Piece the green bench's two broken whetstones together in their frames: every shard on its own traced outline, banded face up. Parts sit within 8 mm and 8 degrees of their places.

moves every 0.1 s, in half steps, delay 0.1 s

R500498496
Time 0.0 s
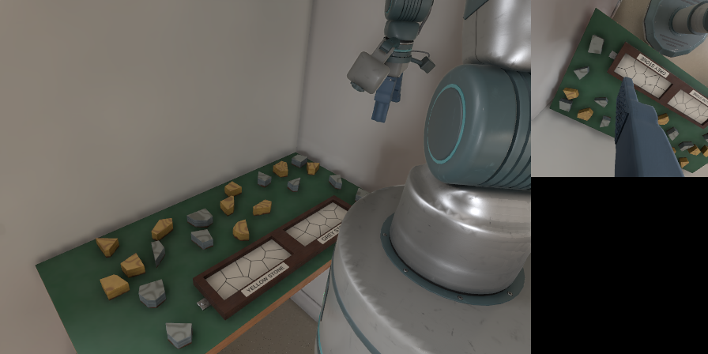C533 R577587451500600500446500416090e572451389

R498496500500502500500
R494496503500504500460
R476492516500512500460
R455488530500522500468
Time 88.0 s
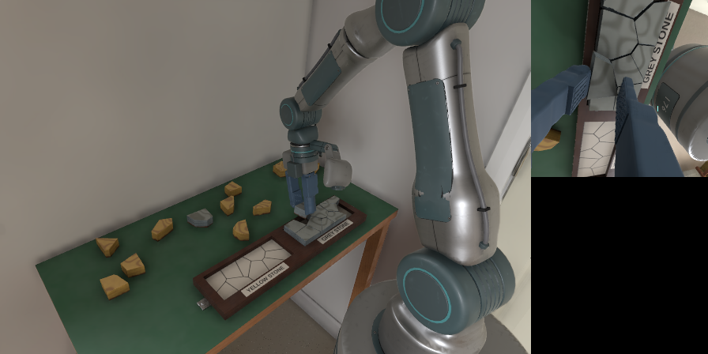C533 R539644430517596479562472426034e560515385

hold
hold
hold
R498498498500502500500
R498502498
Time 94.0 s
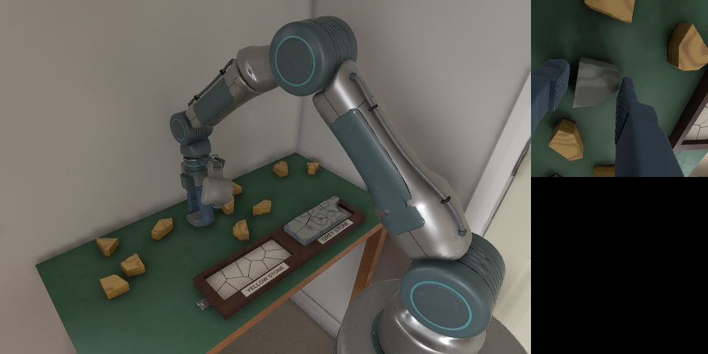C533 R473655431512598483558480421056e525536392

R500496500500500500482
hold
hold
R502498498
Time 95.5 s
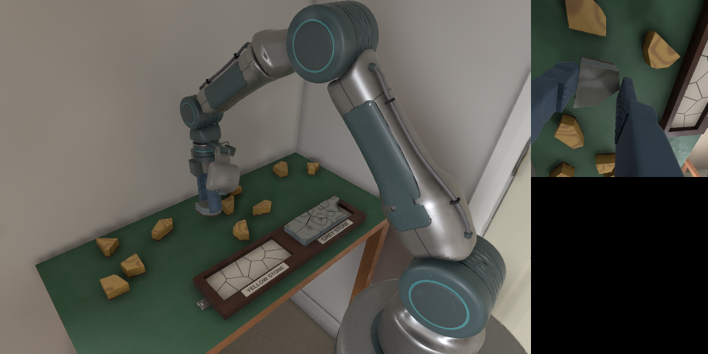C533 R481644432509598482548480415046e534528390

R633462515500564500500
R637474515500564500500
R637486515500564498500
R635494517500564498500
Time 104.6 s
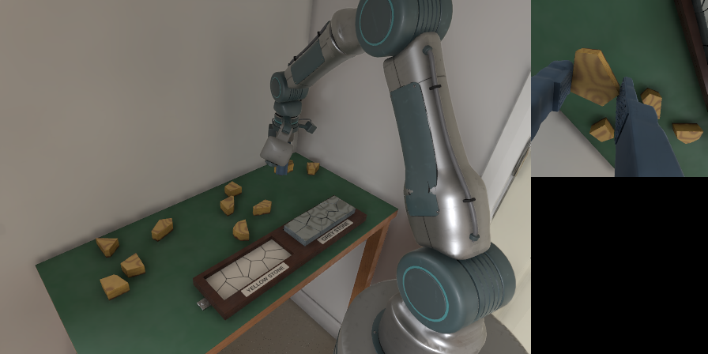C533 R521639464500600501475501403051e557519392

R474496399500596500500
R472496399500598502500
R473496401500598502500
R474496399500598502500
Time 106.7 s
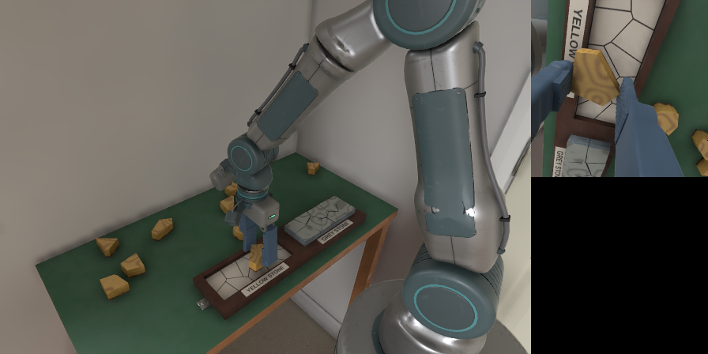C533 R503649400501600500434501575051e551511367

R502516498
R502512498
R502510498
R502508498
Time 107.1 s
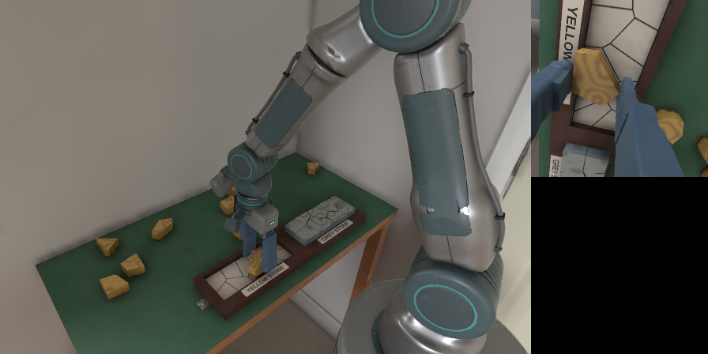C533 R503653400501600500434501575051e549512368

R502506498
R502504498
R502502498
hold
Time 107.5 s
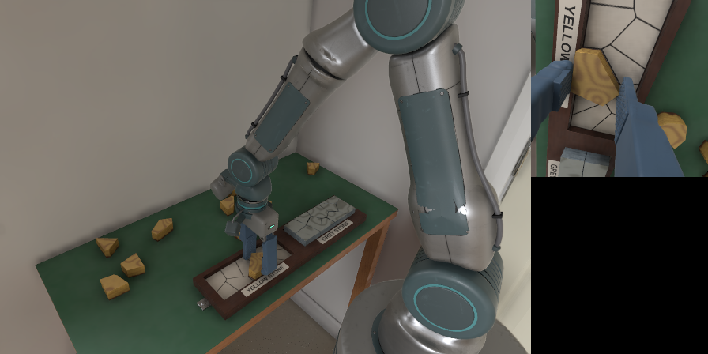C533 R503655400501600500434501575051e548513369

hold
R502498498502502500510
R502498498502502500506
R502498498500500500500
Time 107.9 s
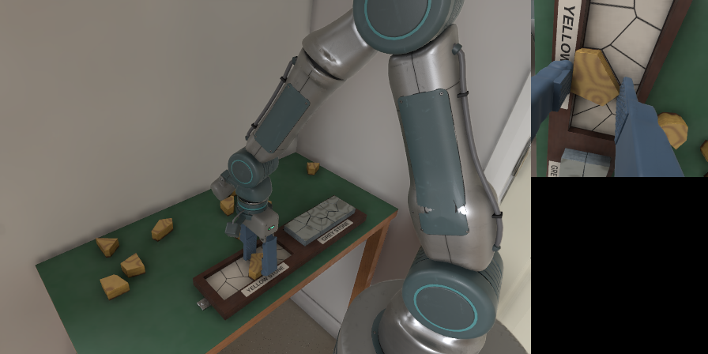C533 R503655400501600501434500575061e548513368

hold
hold
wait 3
R500490500
R500478500
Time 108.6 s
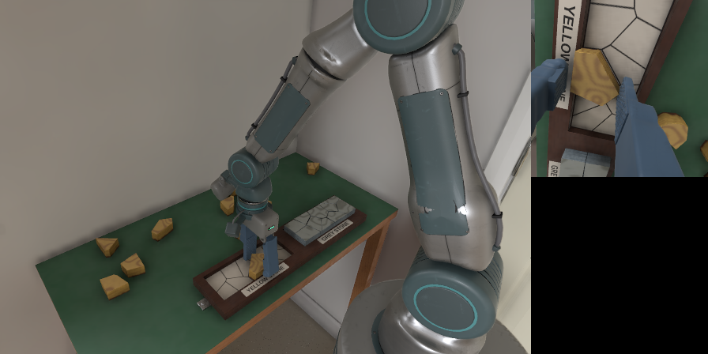C533 R503655400501600500434500575057e548513368

R500464500
R500454502500498500490
R494452516502492502500
R485458535504482504500
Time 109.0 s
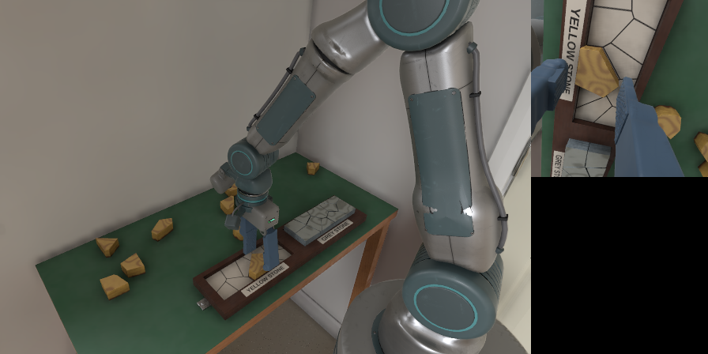C533 R503647401501600500433500574057e553510365

R470472565505466507500
R457486594507452511500
R449498616509442513500
R444506623508436517500
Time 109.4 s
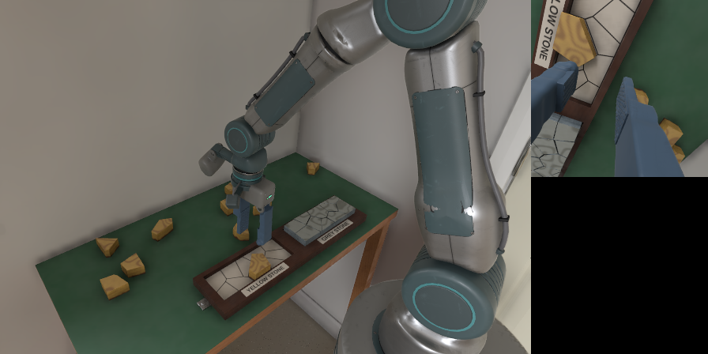C533 R496643416494600503416493554047e551513372

R442512625508434519500
R444516621506436519500
R452518606504442517500
R459518586503454514500
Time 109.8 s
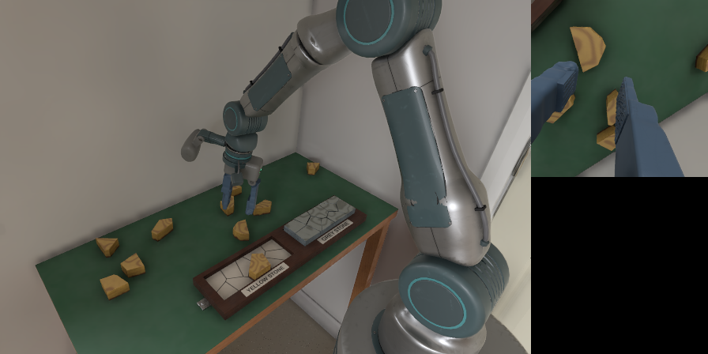C533 R484645441481598502402481511047e544522388

R473512556501470510500
R487508527501484506500
R495502506
hold
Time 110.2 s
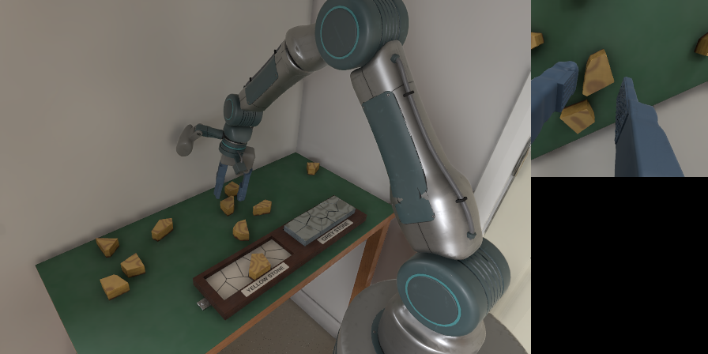C533 R479648451475597498403475492047e542526395

R500498498
hold
hold
R500504498
R498512496
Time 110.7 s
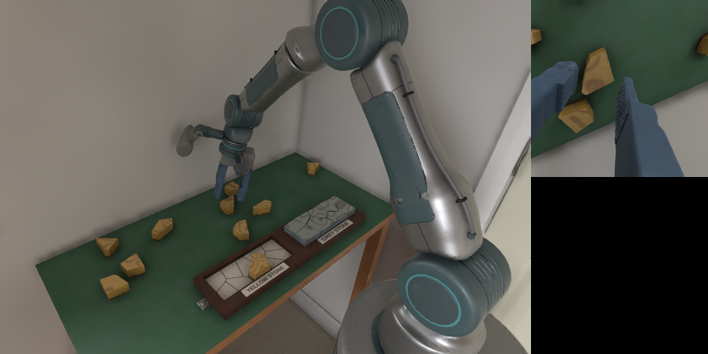C533 R479649451475597498403475492047e542527395

R498522496
R500524498
R502520498
R504512498500500500500
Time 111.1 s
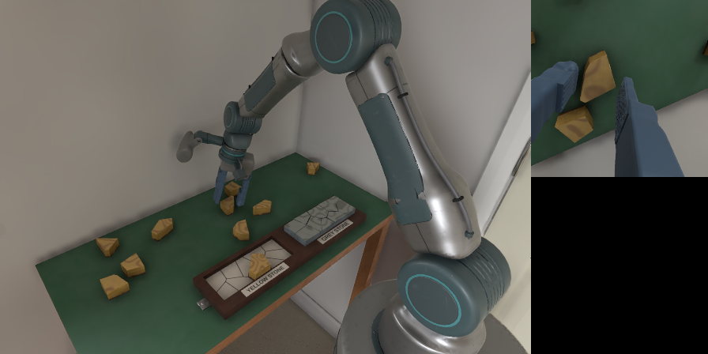C533 R479654451475597498403475492047e540529397

hold
R502500498
R500498498
R500498498500500500482
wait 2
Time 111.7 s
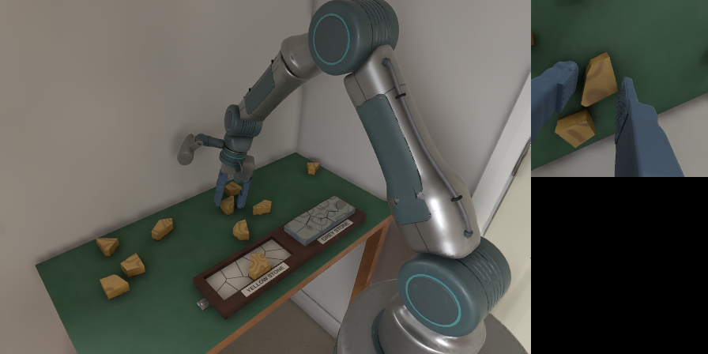C533 R479655451475597498403475492047e540529397

hold
hold
hold
hold
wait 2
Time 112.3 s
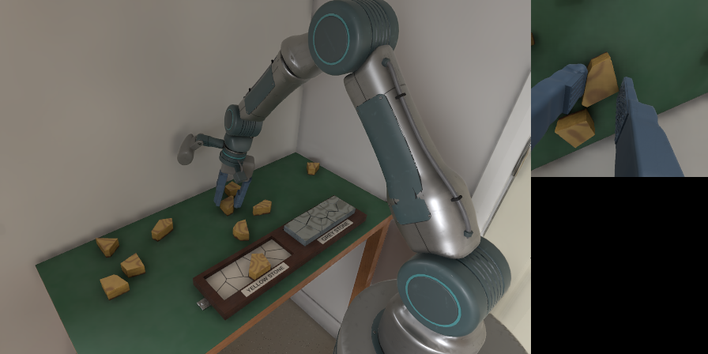C533 R479655451475597498403475492037e540529397

hold
R500490498
R500482496
R503468492500496500500
R504460484500490500500
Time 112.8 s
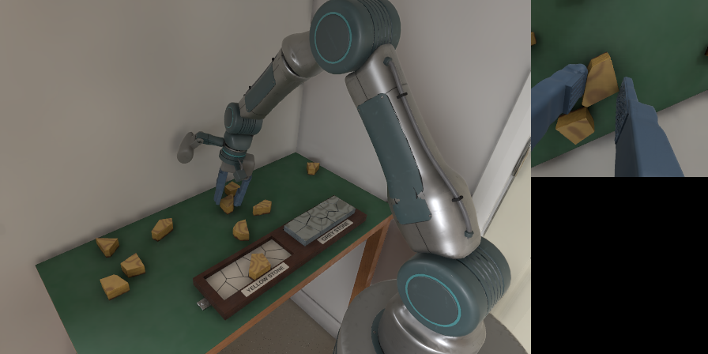C533 R479652451475597498404475491037e541528396

R510450461500474500500
R517446431500456500500
R524448400500438500500
R528454378498424500500
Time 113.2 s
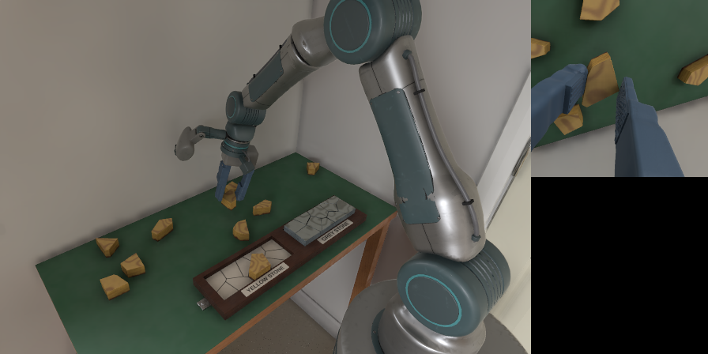C533 R482642439476597492410475464037e546520387

R533466369498414500500
R535478365498412500500
R535492365498412500500
R535504365496412498500
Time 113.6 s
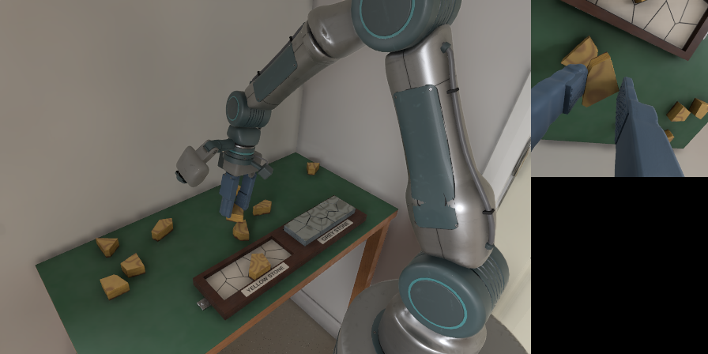C533 R489637412485597480447475419037e551513375

R537514367496410498500
R537520371498414500500
R531520386498424500500
R527520408498438500500
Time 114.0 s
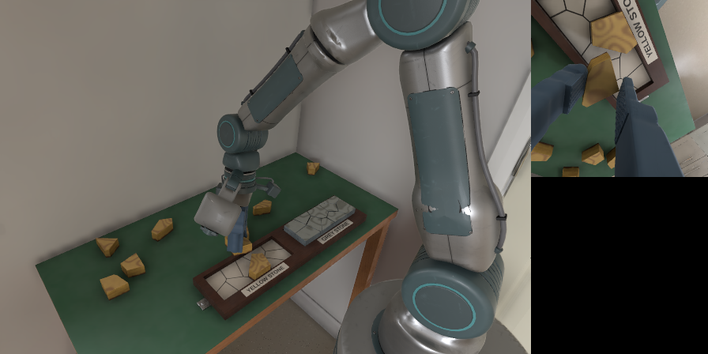C533 R496641386499597476502476403037e552511365

R518516441498460500500
R511512469498480500500
R505504488498492500500
hold
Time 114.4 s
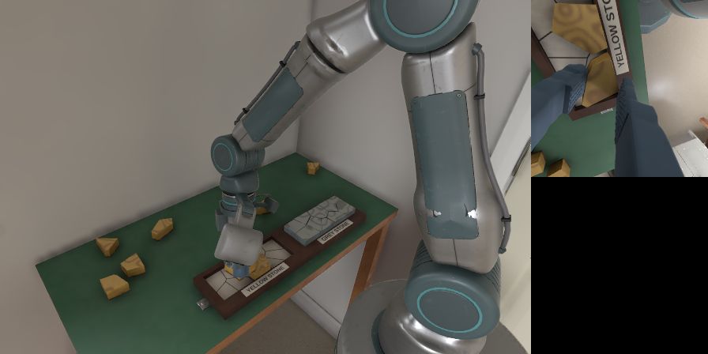C533 R498644378504597475521474406037e550511363

hold
R502506500
R502516498498500500500
R502520500
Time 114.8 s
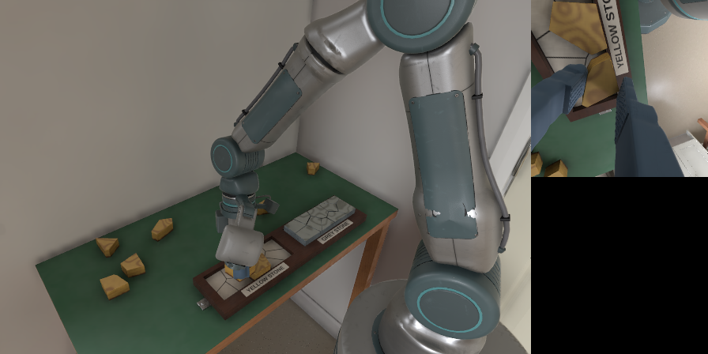C533 R498646378504596474521474406037e549511364

R502516502
R504512500
R504512500
R502512498
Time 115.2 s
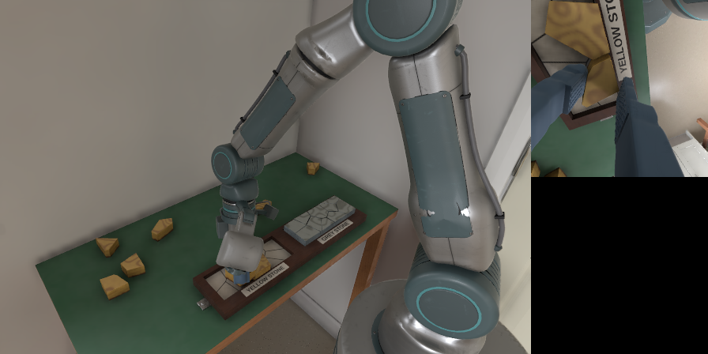C533 R498649378504596474521473406037e546513366

R502512498
R504510498
R504506498
hold
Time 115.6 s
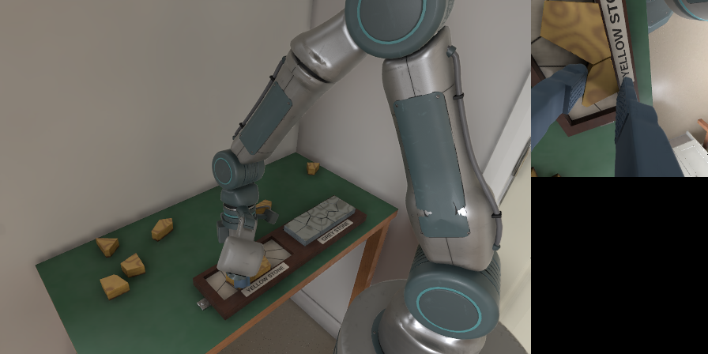C533 R498652378504596474521473406037e545514367

hold
R502500498500500502510
R502500498500500502505
hold
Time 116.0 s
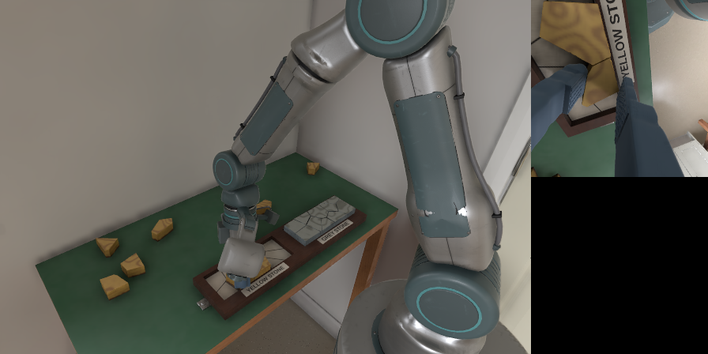C533 R499652378504597474521474406048e545513367

R500498500
hold
hold
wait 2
R502488498
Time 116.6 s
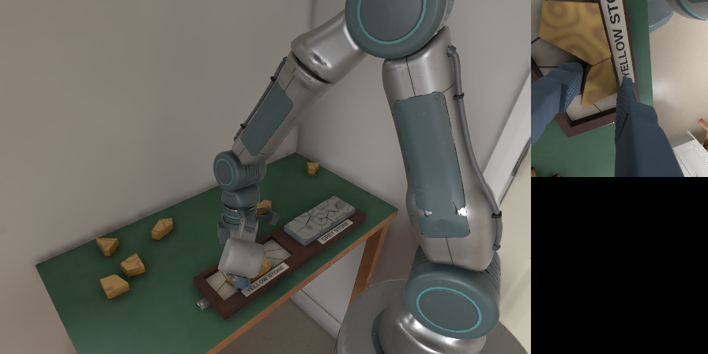C533 R498652378504596474521474406043e545514367

R502476498
R502460502500498500500
R505454513500496500497
R511458535500490500500
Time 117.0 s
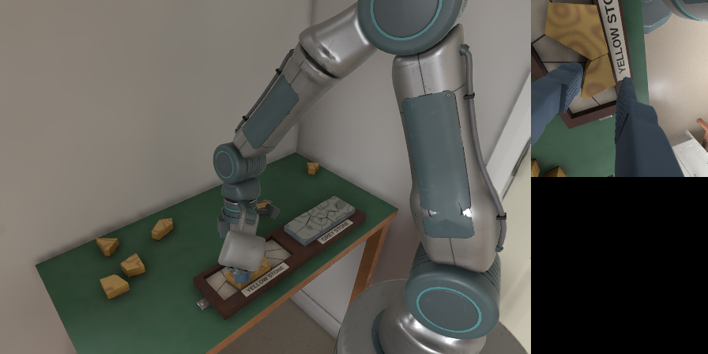C533 R499645379504596474522474406043e550511364

R516470562498486498500
R521484590498478498500
R526496609498474498500
R531500620500470498500
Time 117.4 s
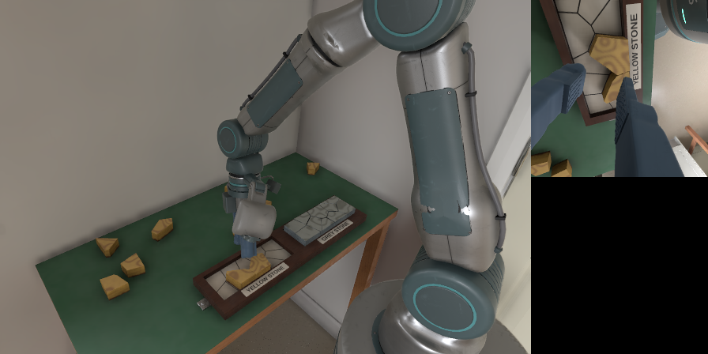C533 R503642396508596473535472411040e550513371

R532500624500470498500
R532502626500470498500
R530508625502470498500
R530514623502468498500
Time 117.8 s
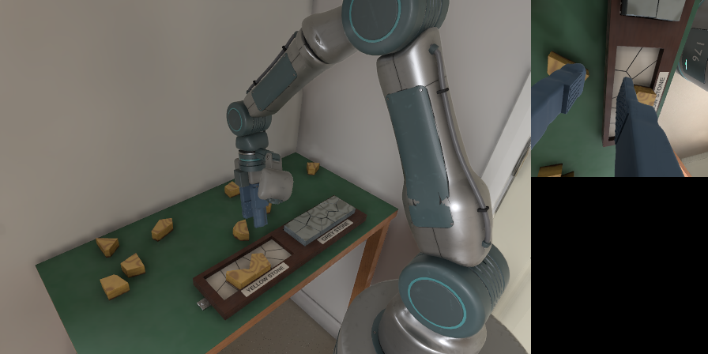C533 R509642422514596475553471420040e547518384

R531518620502470498500
R526522605502474498500
R522522585502478498500
R513518553502486498500
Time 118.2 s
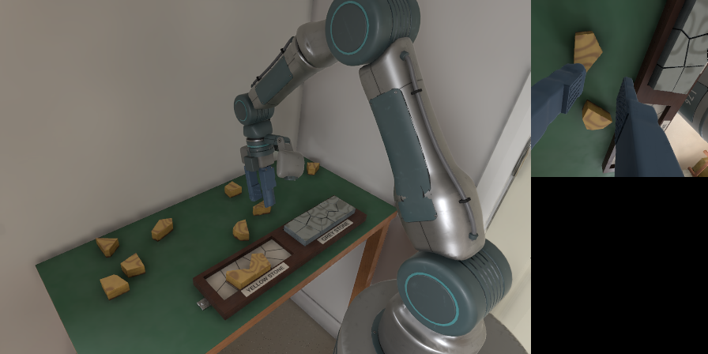C533 R514647443519596478567470431040e545526397

R505510527502492498500
R501504508
hold
hold
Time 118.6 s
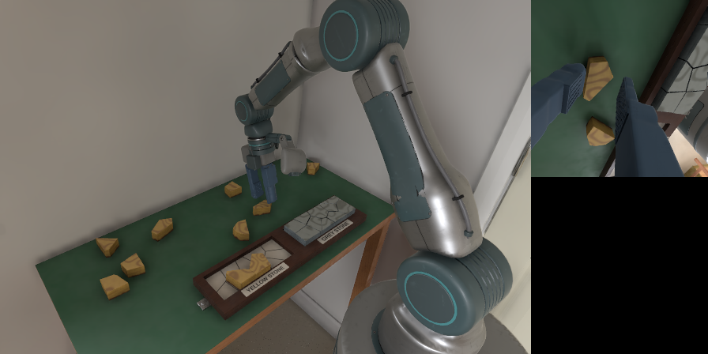C533 R515648447521596479569470434040e545528399

R500498498
hold
R500504498
R502512496
R502522496
R500524498
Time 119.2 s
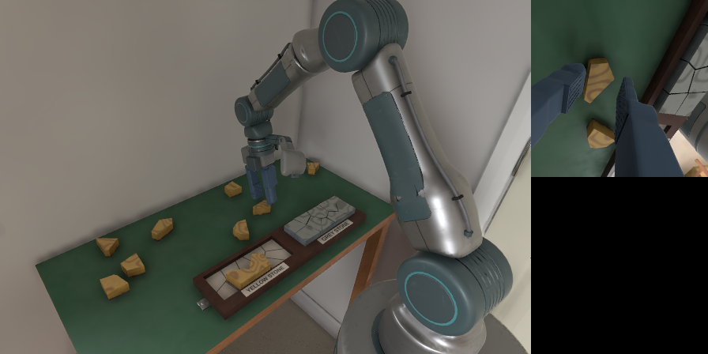C533 R515650447521596479569470434040e544529400

R498520500
R498512500
hold
R500500498
